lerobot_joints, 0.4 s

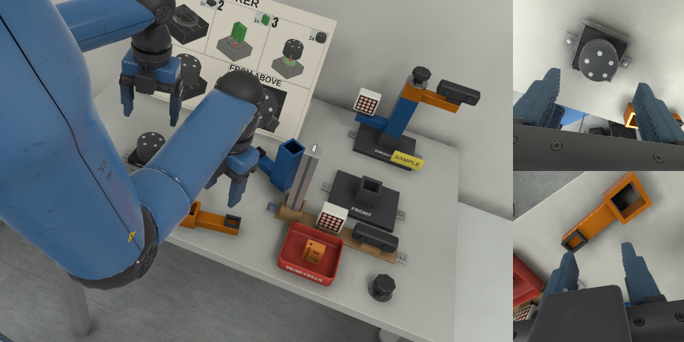R joints -3 10 85 0 -94 -165, 498 -196 891, 0 0 -100, 21 98 1, 50. L joints -25 27 69 0 -96 -136, 548 -1 944, 0 0 -100, 32 -95 0, 80. Torso joints 815. Base. Camera -24 -408 1529, 67 20 -71, 44 -88 17
{"right_j1.pos": -2.6, "right_j2.pos": 9.7, "right_j3.pos": 84.5, "right_j4.pos": 0.2, "right_j5.pos": -93.9, "right_j6.pos": -165.1, "right_grip.pos": 53, "left_j1.pos": -24.8, "left_j2.pos": 26.7, "left_j3.pos": 69.1, "left_j4.pos": 0.1, "left_j5.pos": -95.9, "left_j6.pos": -136.4, "left_grip.pos": 85, "t1.pos": 815.3, "forward.pos": 0.0, "left.pos": 0.0, "turn_left.pos": 0.0}

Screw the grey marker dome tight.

{"done": true}
